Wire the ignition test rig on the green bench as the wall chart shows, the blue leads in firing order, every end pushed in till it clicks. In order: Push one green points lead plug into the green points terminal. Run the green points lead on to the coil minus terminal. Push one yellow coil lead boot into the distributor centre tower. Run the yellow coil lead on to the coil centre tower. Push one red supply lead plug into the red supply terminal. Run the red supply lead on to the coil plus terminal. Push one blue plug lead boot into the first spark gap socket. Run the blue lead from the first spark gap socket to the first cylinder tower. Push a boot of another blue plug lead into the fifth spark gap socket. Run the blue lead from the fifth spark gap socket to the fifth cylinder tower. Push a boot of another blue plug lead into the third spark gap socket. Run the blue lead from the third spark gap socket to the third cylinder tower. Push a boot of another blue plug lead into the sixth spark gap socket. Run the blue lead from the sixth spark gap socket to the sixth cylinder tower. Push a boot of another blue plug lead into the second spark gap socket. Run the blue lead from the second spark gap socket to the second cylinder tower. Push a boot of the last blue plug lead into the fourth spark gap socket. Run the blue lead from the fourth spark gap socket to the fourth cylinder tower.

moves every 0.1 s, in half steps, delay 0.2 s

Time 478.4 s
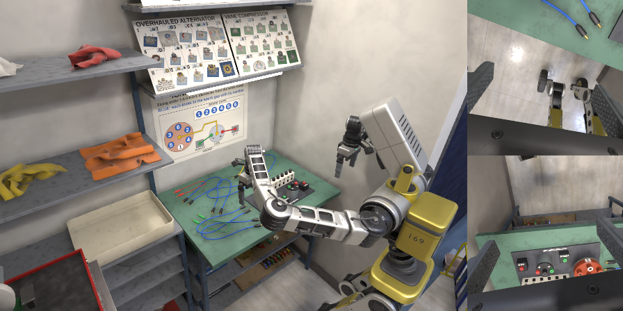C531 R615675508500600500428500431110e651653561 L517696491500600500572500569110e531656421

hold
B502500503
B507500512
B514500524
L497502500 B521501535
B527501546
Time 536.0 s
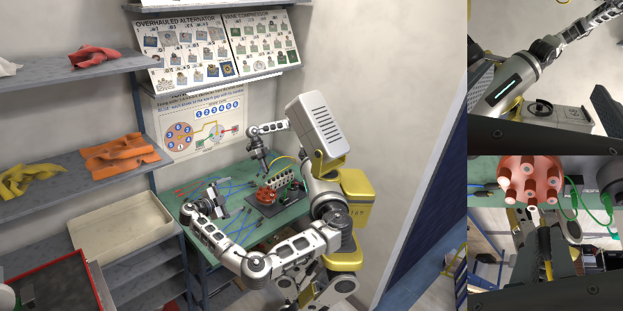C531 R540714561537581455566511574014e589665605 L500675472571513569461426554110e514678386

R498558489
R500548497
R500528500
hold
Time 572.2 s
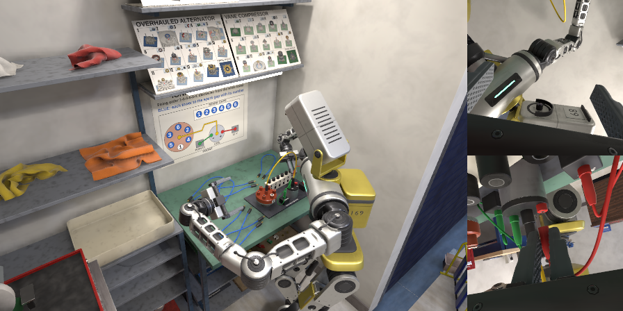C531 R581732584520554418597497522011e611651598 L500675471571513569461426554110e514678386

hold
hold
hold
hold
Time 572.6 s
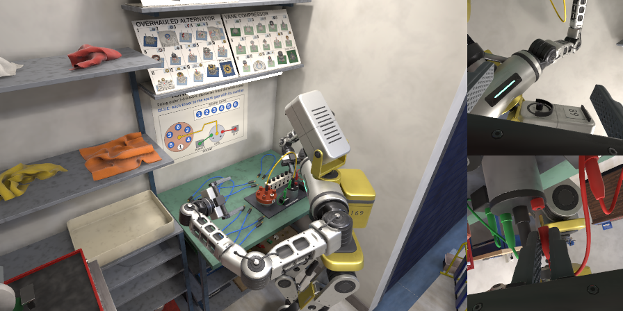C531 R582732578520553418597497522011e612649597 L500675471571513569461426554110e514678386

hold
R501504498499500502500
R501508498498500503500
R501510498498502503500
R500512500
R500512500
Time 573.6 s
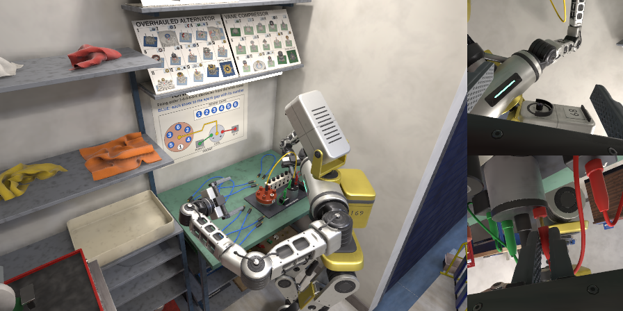C531 R582735577519552417598499521011e611651598 L500675471571513569461426554110e514678386

hold
R502504501
R500508500
R501510498
R501512498503498500500
R501514498
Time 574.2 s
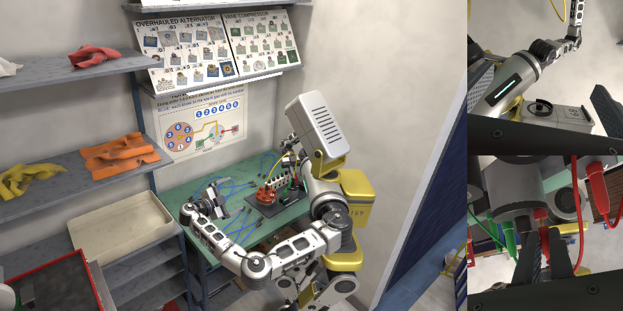C531 R582736578519552417598499521011e610651598 L500675471571513569461426554110e514678386

R501518498504500501500
R501522498
R501520498
hold
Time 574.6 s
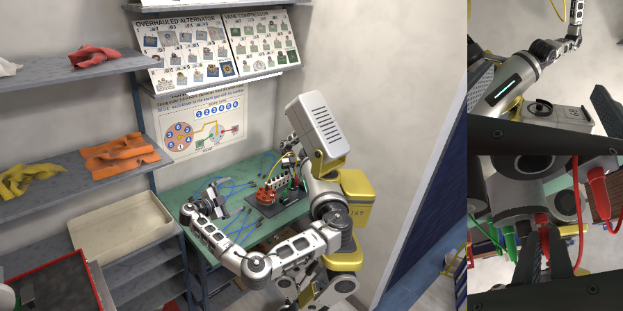C531 R582738577519553417598499522011e610652599 L500675471571513569461426554110e514678386

hold
R501510498
R501504498506500502510
R501502498506500502507
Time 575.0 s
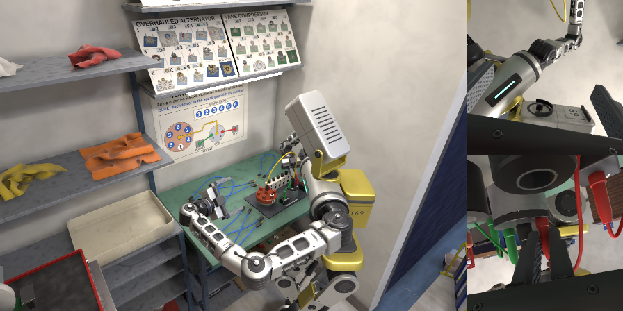C531 R582738577519552417598499522011e609653599 L500675471571513569461426554110e514678386

R501502498
hold
hold
hold
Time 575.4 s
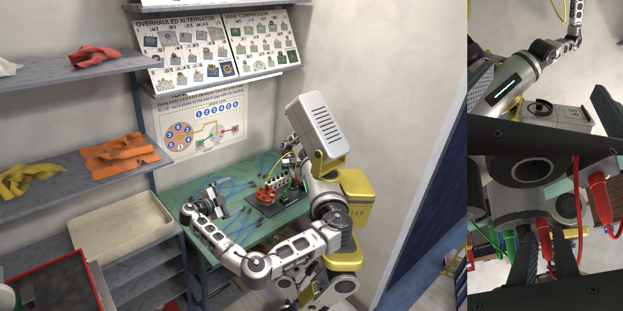C531 R582738577519554418598499522018e610652599 L500675471571513569461426554110e514678386

R495488521
R489478542e502506501
R487470555
R485468561499498502500
R476466562500494507500
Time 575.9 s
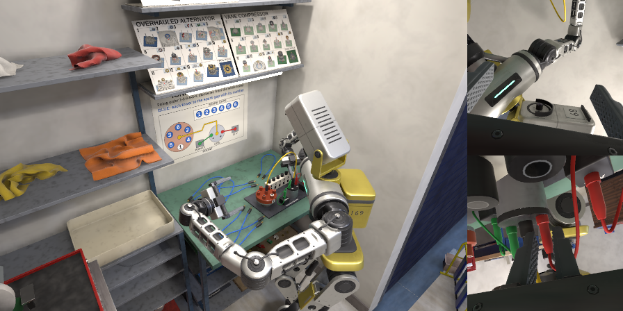C531 R582737580518555418598499522018e610652599 L500675471571513569461426554110e514678386

R466470557504490515514
R449478539509482529500
R434486518510476540500
R425492504512472544500
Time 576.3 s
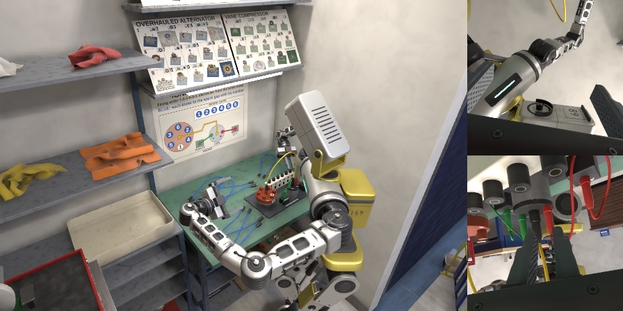C531 R577730593519556419597503524018e608654600 L500675472571513569461426554110e514678386

R419498495513470547500e495522506
R414502489513468547500
R412502487511470546500
R412504485511470543500
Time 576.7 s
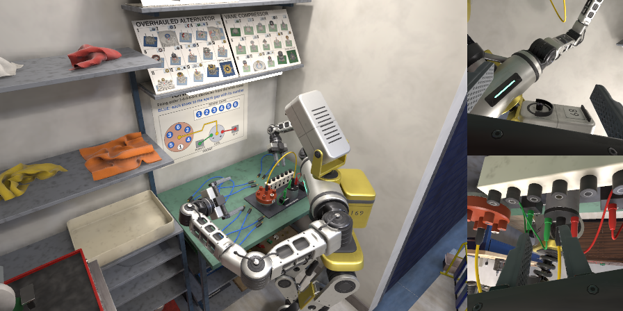C531 R561727597514568428584530546032e607657601 L500675471571513569461426554110e514678386

R409504482512470544500
R407504481512470544500
R405504480511468543500
R404506479511468543500
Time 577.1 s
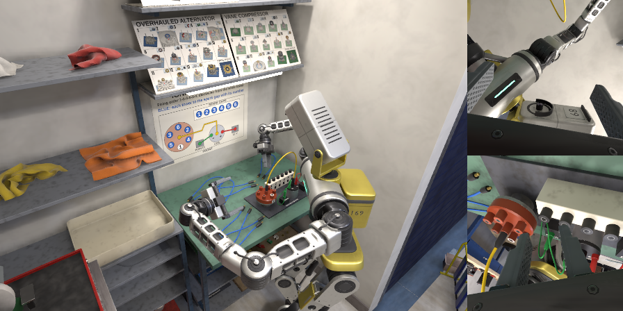C531 R541727594506578437557549566032e602661603 L500675472571513569461426554110e514678386

R403506480509468542500
R403504480510468540500
R401504479510468540500
R399504478512468541500
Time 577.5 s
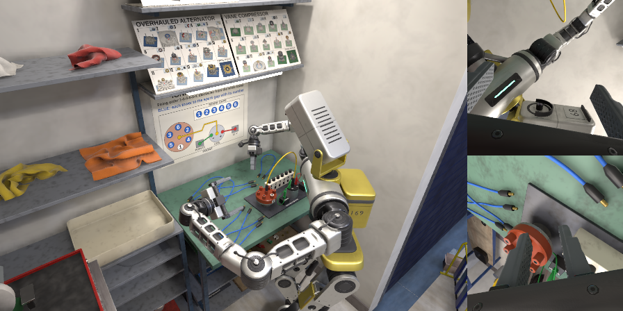C531 R523728590496582443527556579032e592666605 L500675472571513569461426554110e514678386

R399504478511468538500
R401504476511468538500
R399504475511468538500
R401506476511468538500e432518487
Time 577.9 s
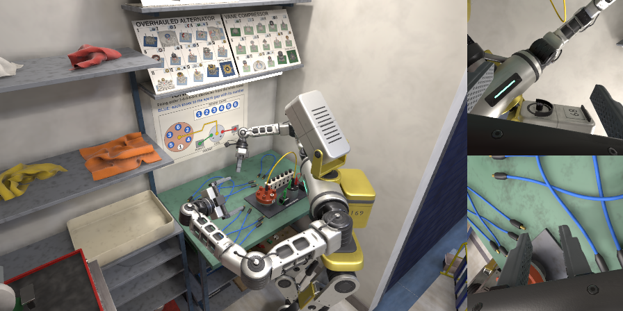C531 R499729585484584448486550585032e579672606 L500675472571513569461426554110e514678386

R400506473510466537500e427518481
R400506473511466536500
R404510471512466534500
R405514470512468534500
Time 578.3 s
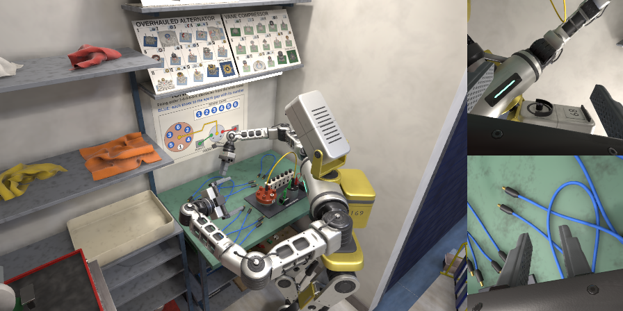C531 R477730579473582449452535581032e564677603 L500675472571513569461426554110e514678386

R408516467512470534500
R419526468511472528500
R434532468509478522500
R453538470505486514500
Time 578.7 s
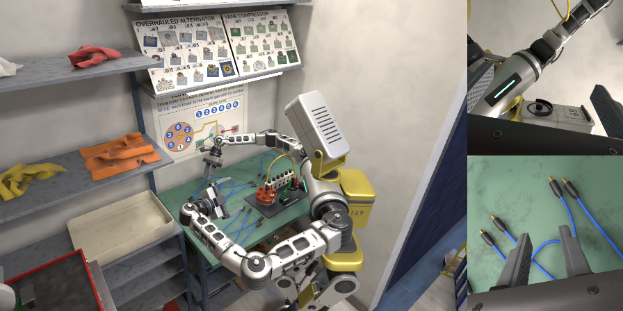C531 R457732572466578448427513568032e547683595 L500675472571513569461426554110e514678386

R469538475504492508500
R485524487
hold
hold
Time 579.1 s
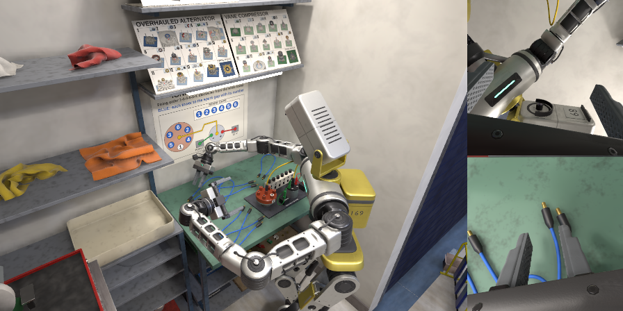C531 R446740566463577448419501558032e537688586 L500675472571513569461426554110e514678386

hold
R501520506500494500487
R500538510500490500500
R502546511500488500500
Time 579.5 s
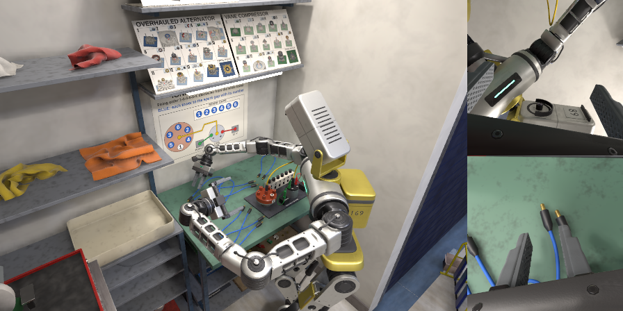C531 R445741566463577448419500558032e536688585 L500675472571513569461426554110e514678386

R500544510500488500500
R495544496500492500500
R490542483
R490534480
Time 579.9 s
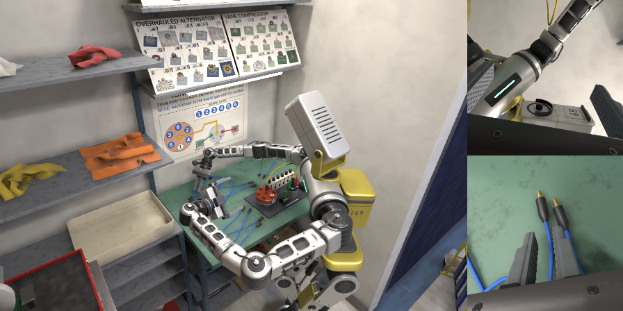C531 R445750568467577445414500551019e531692579 L500675472571513569461426554110e514678386

R491524486
R494516491
R496508495
hold
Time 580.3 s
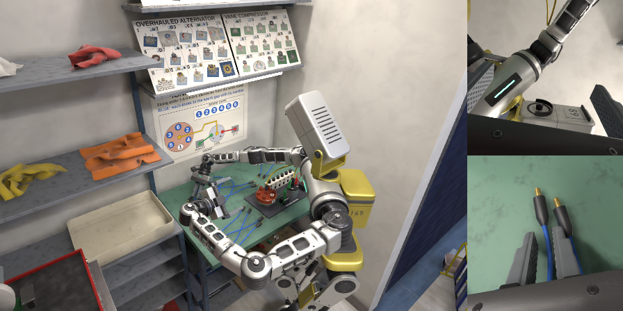C531 R443757564468577444413500550019e525694570 L500675472571513569461426554110e514678386

hold
R499504502
R500504500500500500482
R500504500
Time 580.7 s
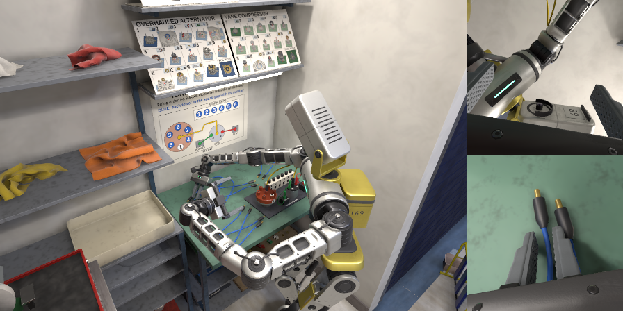C531 R443757564468577444413500550018e525694569 L500675471571513569461426554110e514678386

hold
hold
hold
hold
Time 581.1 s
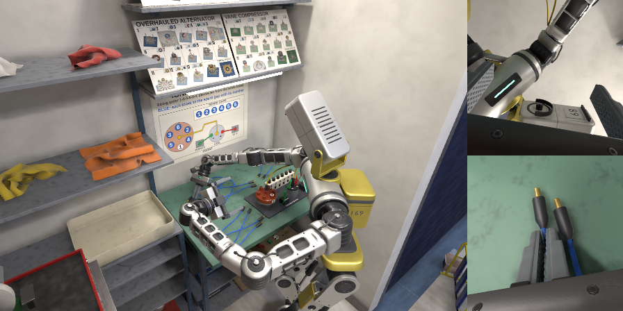C531 R443758564468577444413500550005e524695568 L500675472571513569461426554110e514678386

R499480502
R503464500
R519472491
R533494482
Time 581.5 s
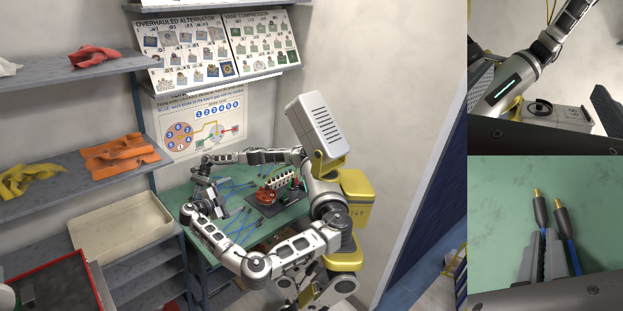C531 R443757564468577444413500550005e525694570 L500675471571513569461426554110e514678386

R526514485
R510524493
R500522497
R500514500500500500513
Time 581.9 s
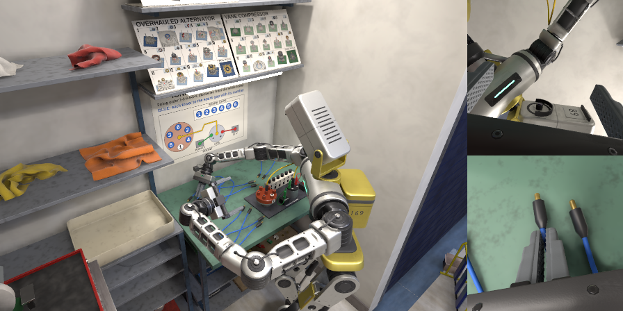C531 R447754562468577445413500550005e534694581 L500675472571513569461426554110e514678386

R500504500
hold
hold
R500496500
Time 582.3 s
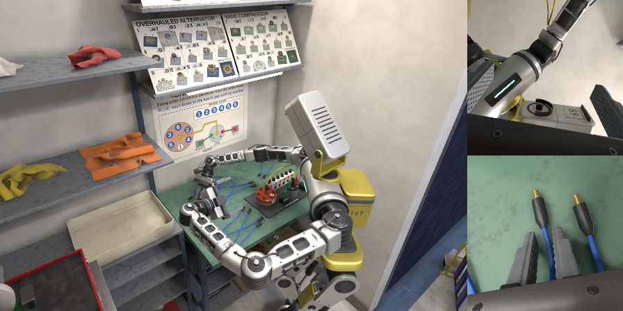C531 R448757561468577444413500550018e534696580 L500675472571513569461426554110e514678386

R502476501
R500454503
R502450504
R505456506500500500514
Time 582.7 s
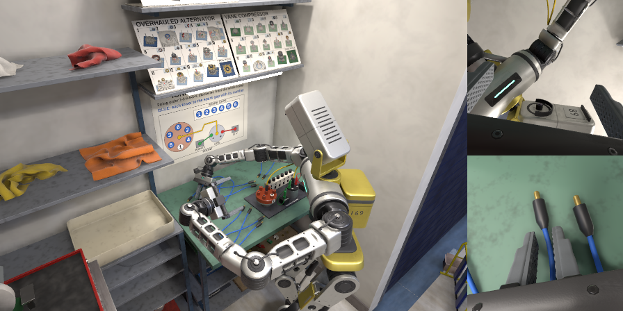C531 R448757561468577444413500550018e534695581 L500675471571513569461426554110e514678386

R506456509
R504456508
R502464507
R502478504
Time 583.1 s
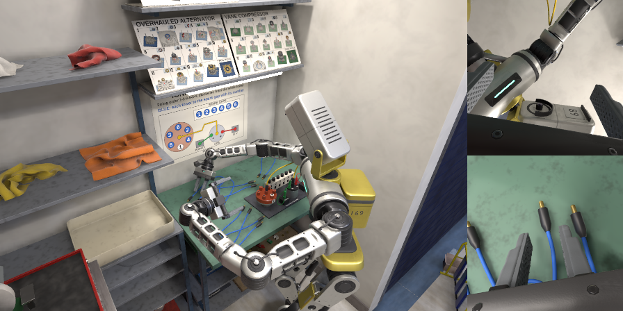C531 R449745563468577445413500550032e537690585 L500675472571513569461426554110e514678386

R502490501
hold
R500500500
hold
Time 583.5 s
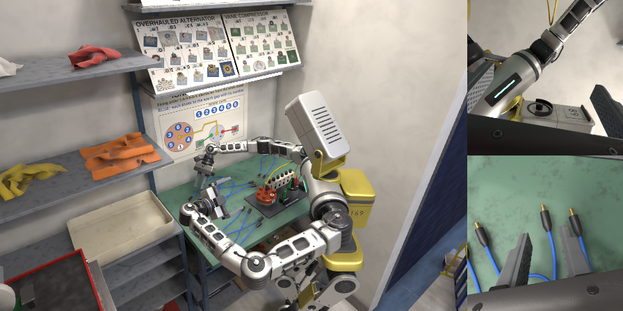C531 R449740564468577445413500550032e538688587 L500675472571513569461426554110e514678386

R498506496500500500496
R490530483500498500500
R483556470501496498500
R480566463501496498500
R482564464500496500500
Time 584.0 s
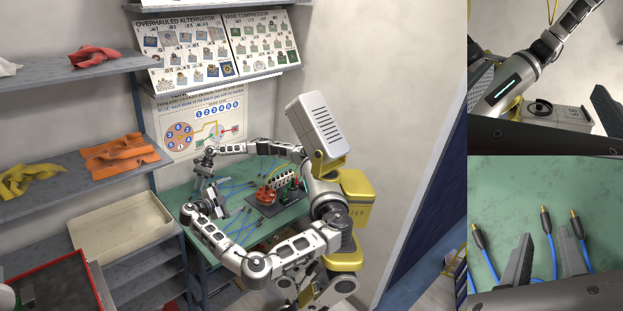C531 R448744561468577444413500549028e537689585 L500675472571513569461426554110e514678386

R486550472
R488538479500498500500
R491524488
R495512494
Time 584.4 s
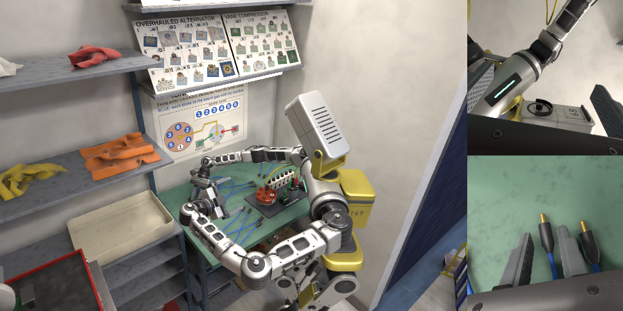C531 R444756554470577443412500547028e530695576 L500675472571513569461426554110e514678386

R498504499
hold
R500500500
hold
R500500500500500500472
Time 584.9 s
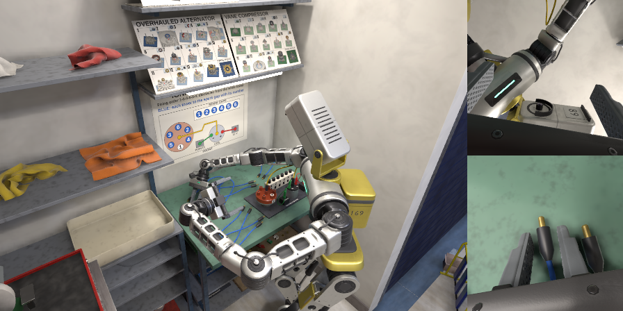C531 R443759553470577443411500546028e528697572 L500675471571513569461426554110e514678386

hold
hold
hold
hold
hold
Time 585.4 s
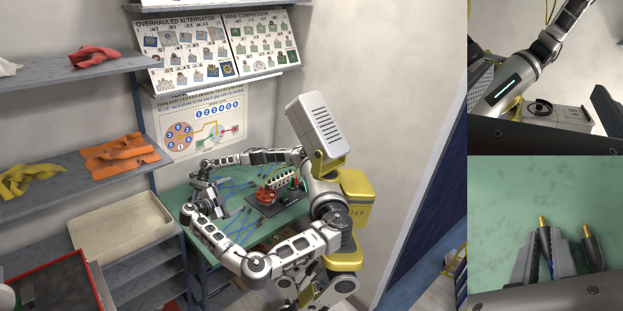C531 R443759553470577443411500546014e528697572 L500675472571513569461426554110e514678386

R500490500502502504500
R499480502504504508500
R499464504508506513500
R500448507510510520500
R498430513513512527500e551462565
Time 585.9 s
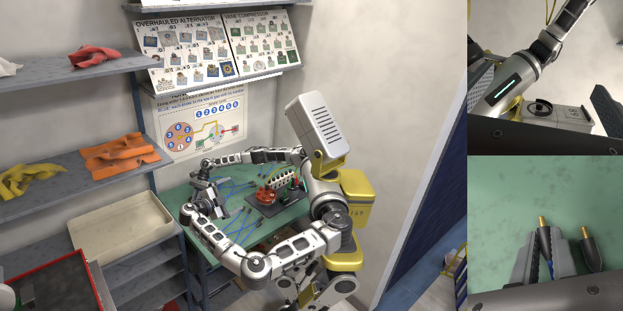C531 R443757553467577445412497548014e530696576 L500675471571513569461426554110e514678386

R499420519515514531500
R498410526516514532500
R499406532516514532500
R500400540514512528500
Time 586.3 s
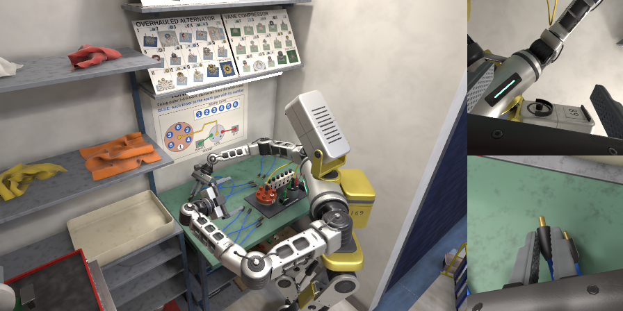C531 R443743556449574457419476554014e541689589 L500675472571513569461426554110e514678386

R504398548511508523500
R510396554
R517400557500500500500
R530412560496496489500
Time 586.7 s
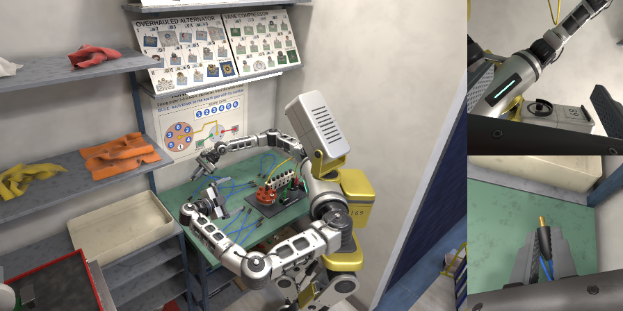C531 R443722565431566469431454557014e551680597 L500675471571513569461426554110e514678386

R543426559490492483500
R553440559487490478500
R560452554487488473500
R558466546487488473500
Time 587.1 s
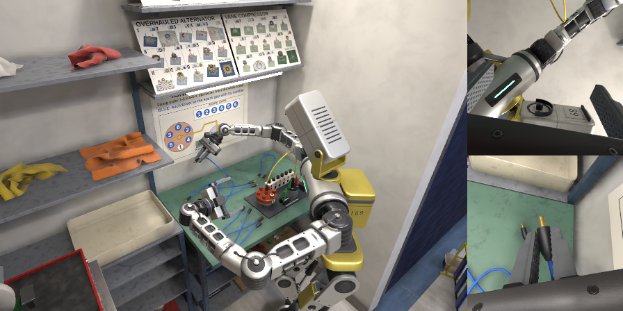C531 R448704576434567467429458557014e556675600 L500675471571513569461426554110e514678386

R553476539488488476500
R546484532490490480500
R540488527491492481500
R538492523491492481500
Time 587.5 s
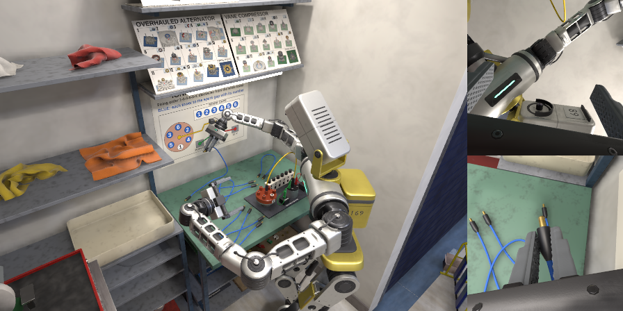C531 R462694588452574454418479553014e557671601 L500675471571513569461426554110e514678386

R536492522493492482500
R532494521494494485500
R525494516494494488500
R514498508
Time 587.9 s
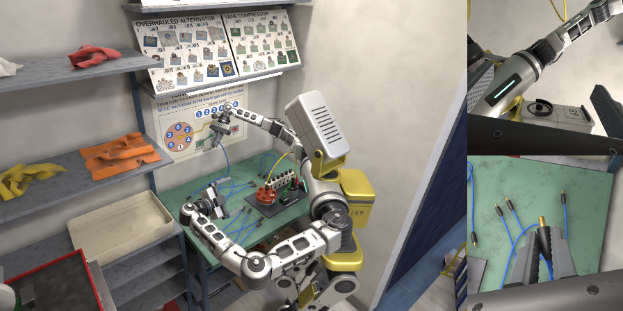C531 R470692593464577446413494549014e555670600 L500675472571513569461426554110e514678386

hold
R502500501
hold
hold
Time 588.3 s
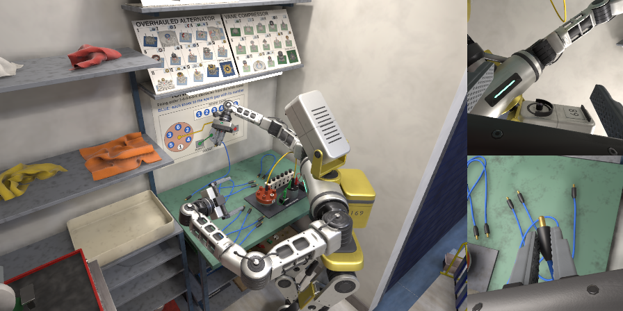C531 R474691595470577443411500546014e554669599 L500675472571513569461426554110e514678386

hold
hold
hold
hold
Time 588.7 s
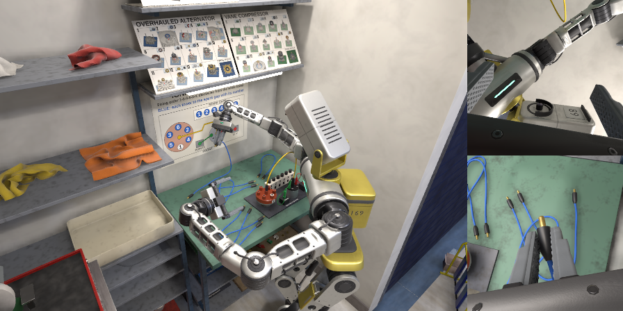C531 R474691596470577443411500546014e554669599 L500675472571513569461426554110e514678386

R509500504498510493500
R520500510498520486500
R528502516496528482500
R533502517495532479500
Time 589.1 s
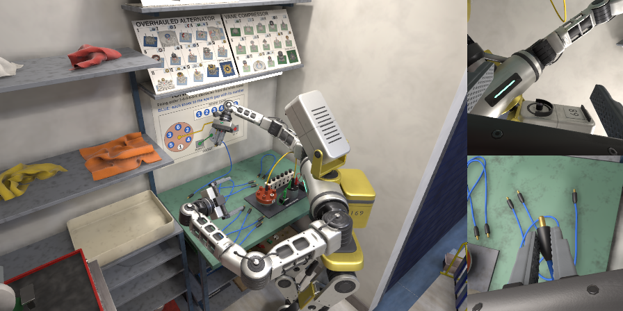C531 R475691596470577444413502549014e555669600 L500675471571513569461426554110e514678386

R539502519493538475500
R543502519493542472500
R546504519493544472500
R547504520491542471500
